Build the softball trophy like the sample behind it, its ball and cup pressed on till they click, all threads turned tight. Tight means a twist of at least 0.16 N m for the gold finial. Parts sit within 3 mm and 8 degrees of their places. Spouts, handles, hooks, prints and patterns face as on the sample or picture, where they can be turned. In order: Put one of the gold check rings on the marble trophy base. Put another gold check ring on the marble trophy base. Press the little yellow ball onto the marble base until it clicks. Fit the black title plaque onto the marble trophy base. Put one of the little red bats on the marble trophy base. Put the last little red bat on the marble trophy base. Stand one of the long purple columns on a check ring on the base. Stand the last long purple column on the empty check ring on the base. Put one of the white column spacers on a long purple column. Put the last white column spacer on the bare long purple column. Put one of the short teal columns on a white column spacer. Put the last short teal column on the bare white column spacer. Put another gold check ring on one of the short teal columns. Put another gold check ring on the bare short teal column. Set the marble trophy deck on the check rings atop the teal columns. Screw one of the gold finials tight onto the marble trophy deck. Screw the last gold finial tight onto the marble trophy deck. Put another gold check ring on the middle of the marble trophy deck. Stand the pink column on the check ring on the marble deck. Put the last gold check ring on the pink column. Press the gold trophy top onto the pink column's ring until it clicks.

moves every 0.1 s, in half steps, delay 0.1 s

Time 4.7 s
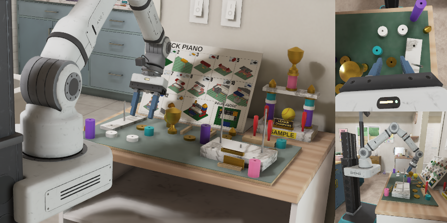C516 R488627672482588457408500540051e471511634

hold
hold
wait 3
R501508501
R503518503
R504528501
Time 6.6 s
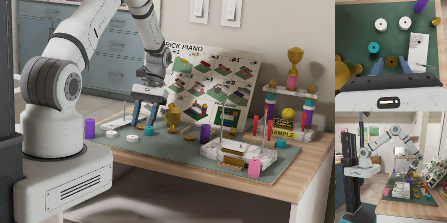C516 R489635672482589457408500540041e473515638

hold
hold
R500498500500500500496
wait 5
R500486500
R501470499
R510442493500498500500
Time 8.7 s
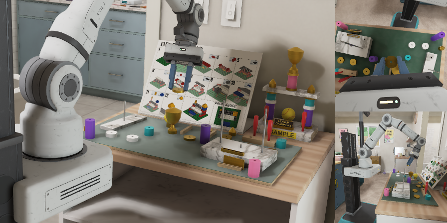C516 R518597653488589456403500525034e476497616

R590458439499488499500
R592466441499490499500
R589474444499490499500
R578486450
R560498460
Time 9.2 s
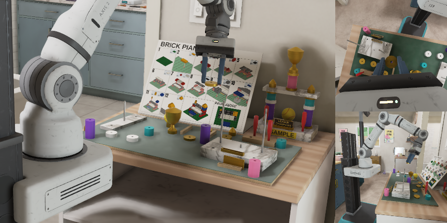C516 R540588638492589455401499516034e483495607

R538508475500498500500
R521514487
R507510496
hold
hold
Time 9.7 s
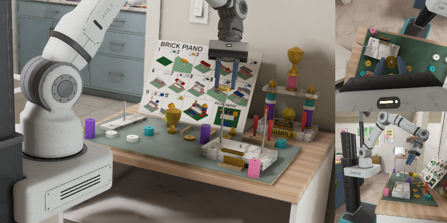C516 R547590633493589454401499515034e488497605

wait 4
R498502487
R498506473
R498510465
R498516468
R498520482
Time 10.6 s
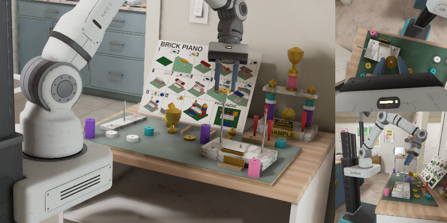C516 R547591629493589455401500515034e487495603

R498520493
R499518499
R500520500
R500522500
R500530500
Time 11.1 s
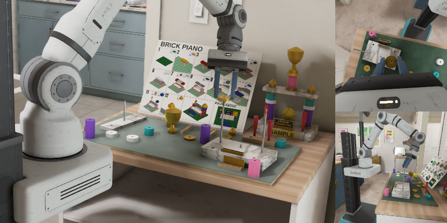C516 R547596627493589455401500515034e488496603

R500544500
R500558500
R500568500
R500570500
R500570500
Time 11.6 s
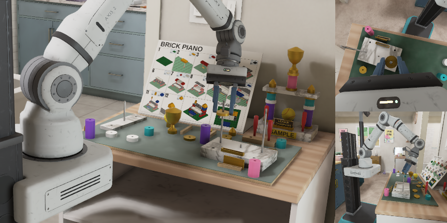C516 R547608627492589454401499515034e492500606

R501568501
R500564500
R500556500
R500540500
R500524500
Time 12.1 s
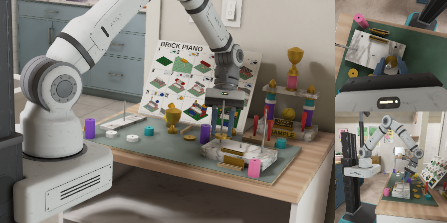C516 R547625627492589454401499515034e498508611

hold
R500502500
hold
hold
R500500500
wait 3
R500500500500500500513
hold
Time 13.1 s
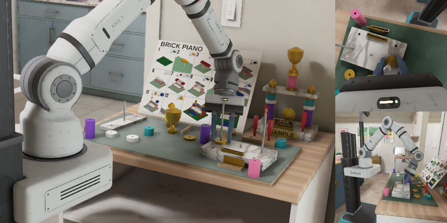C516 R547628627493589454401499515034e499510612

hold
hold
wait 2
R500486500500500500504
R500468500
R499434499
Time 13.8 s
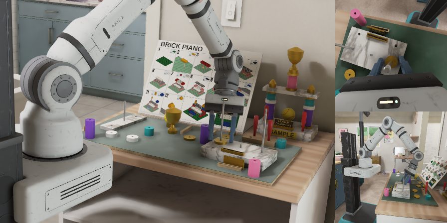C516 R547627627492589454401499515047e499509612

R499408499
R499388499
R500388500
R500404500
R499426501499502499500
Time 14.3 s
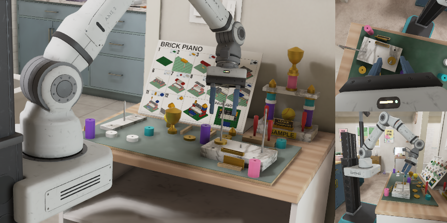C516 R547605627493589455401500515051e491499605

R490452507500508500500
R482470519500518500500
R470490529500538500500
R461502538499558501500
R462512541499570501500
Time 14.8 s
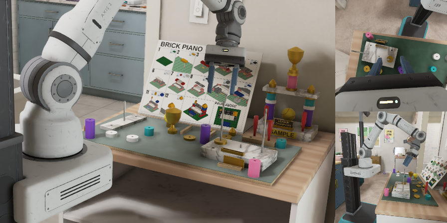C516 R543593630487589456404500528051e488496604

R463516539501574501500
R464518538501574501500
R464520538501576501500
R469524539500576500500
R470526538500576500500
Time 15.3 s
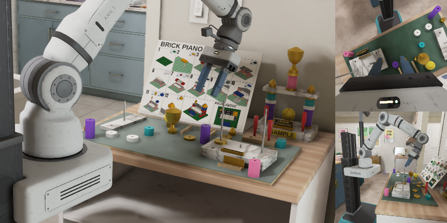C516 R534597640463589472439500579051e491499605

R473528535501574501500
R475530535501574501500
R478536532501576501500
R482538530500574500500
R486540523500566500500
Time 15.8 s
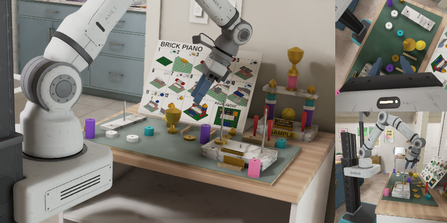C516 R527605650454589500500500600051e493499603

R489542520500554500500
R495538511500534500500
R497530506501516499500
R499516501
hold
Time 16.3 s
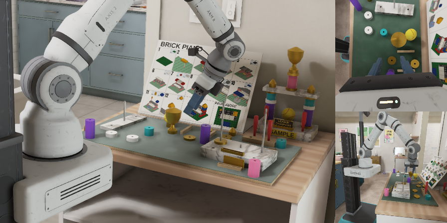C516 R525614654458589518539500592051e494499603

hold
hold
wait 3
R500514500
R500530500
R500554500
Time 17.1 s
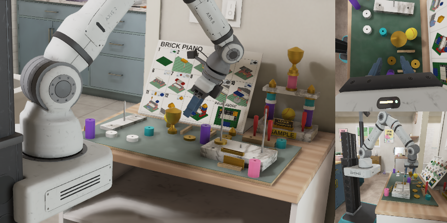C516 R525617654458589518539500592051e494499603

R500566500
R499570499
R500562500
R500544500500500500500
R500528500
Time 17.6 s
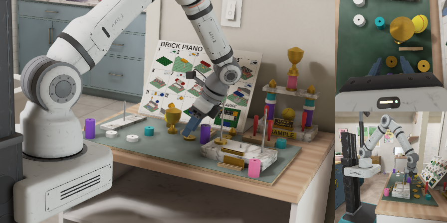C516 R525632654458589518539500592051e500507608

R500512500
hold
hold
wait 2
R500500500500500500479
hold
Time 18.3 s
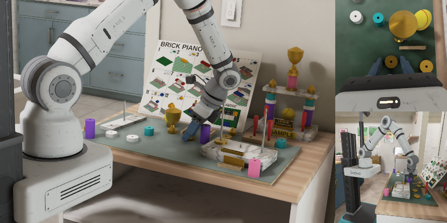C516 R525635654458589518539500592051e502510609

hold
hold
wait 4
R500484500
R500466500
R500436497
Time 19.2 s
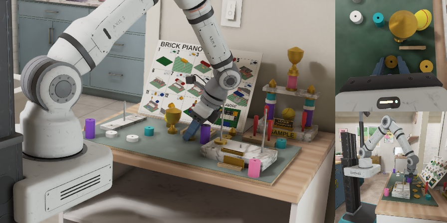C516 R525634654458589518539500592036e501509609

R504414493500496500500
R517398485500488500500
R530396477500478500500
R547402465499470501500
R558410456499464501500
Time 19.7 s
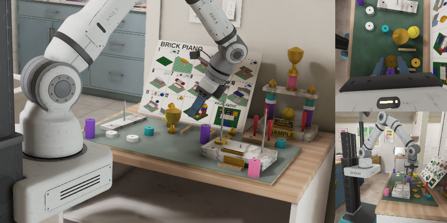C516 R528613651457589515532500595036e495500602

R569422447500462500500
R578432441500462500500
R585442437500462500500
R589452435500462500500
R593462434500462500500
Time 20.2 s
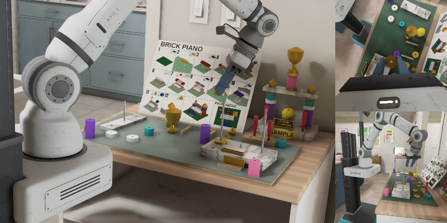C516 R546593638454589501501499600036e499500597

R594470432499464499500
R594480432499464499500
R592490435499468499500
R582502443500476500500
R567512453500486500500
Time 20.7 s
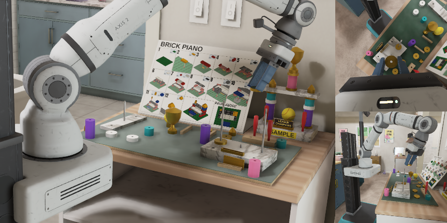C516 R569586621456589487470499595036e511511594

R542518471
R522518485499498499500
R506512497
hold
hold
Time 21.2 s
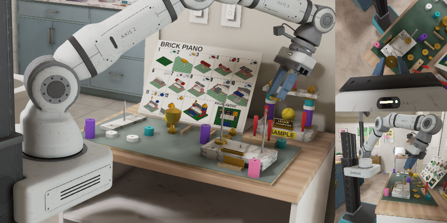C516 R579590614457589484464500593036e518519592

R500500500
hold
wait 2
R489502495
R476506491
R467510485
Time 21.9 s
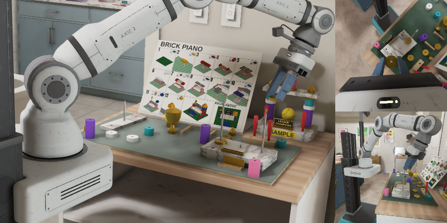C516 R578591613457589484464500593036e518518592

R469514487
R480518492
R491520497
R500520500
R500520500
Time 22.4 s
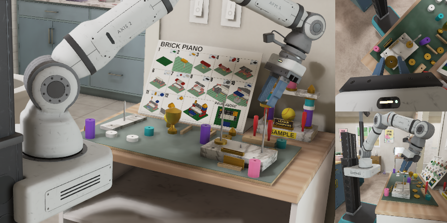C516 R572595611457589484464500593036e514513591

R500522500
R500528500
R500544500
R500560500
R500568500
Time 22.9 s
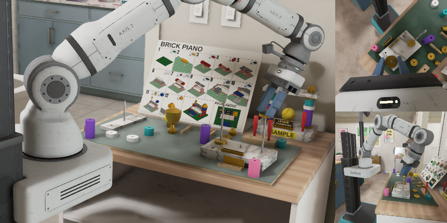C516 R572603611457589484464500593036e516515591

R500570500
R500570500
R500570500
R503564500
R500556500
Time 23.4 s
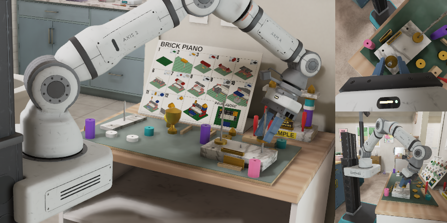C516 R572621611457589483464500593036e520522593

R500540500
R500524500
hold
R501502499
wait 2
R500500500
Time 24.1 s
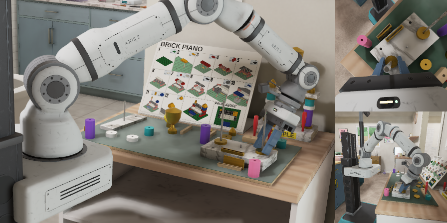C516 R572628611457589484464500593036e523527594

hold
hold
hold
R500500500500500500511
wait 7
R500488500500500500512
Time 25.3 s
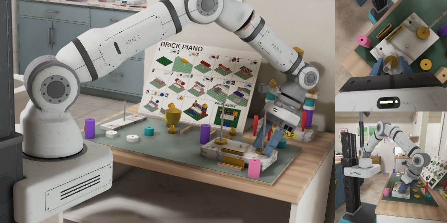C516 R572628611457589484464500593047e523527594

R500472500
R500442500
R499416499
R500398500
R500394500
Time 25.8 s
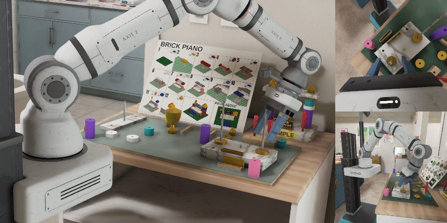C516 R572615611457589484464500593059e520522593

R500406500
R499422499
R494446503
R490462510
R471478531501496499500
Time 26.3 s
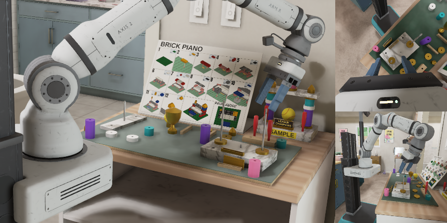C516 R572595612457589484464500593059e514513591

R455486551501494496500
R438496568503488491500
R430502577505482489500
R426506581508476486500
R426508584509474484500
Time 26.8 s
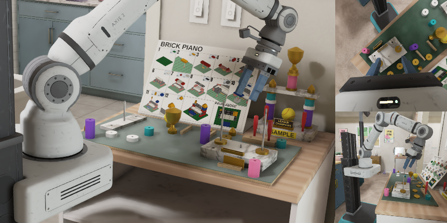C516 R559594627465592482455500589059e505505596

R427512583509472484500
R429516584512472484500
R429518584512472484500
R427518583514474485500
R426522584514474485500
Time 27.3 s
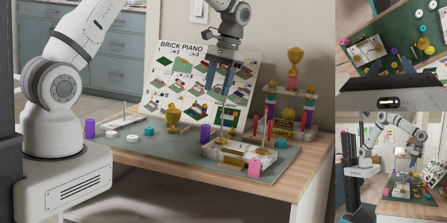C516 R541597648482597484434501575059e489497604

R429524584515474487500
R429528584517472488500
R430530583517472488500
R430536580515476490500
R434540575513480493500
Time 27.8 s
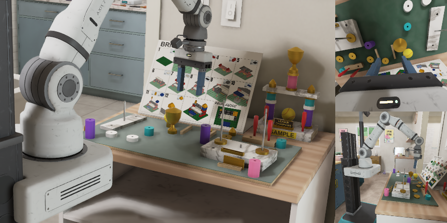C516 R523604669496600494418500558059e478494610

R447546562510486495500
R460544548506492497500
R475538526503496500500
R489526512
R499514501
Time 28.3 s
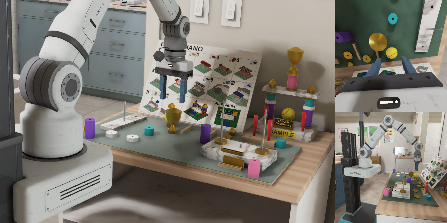C516 R512615682500600500413500550059e473498619

R500504500
R500500500
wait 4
R500508500
R500522500
R500540500
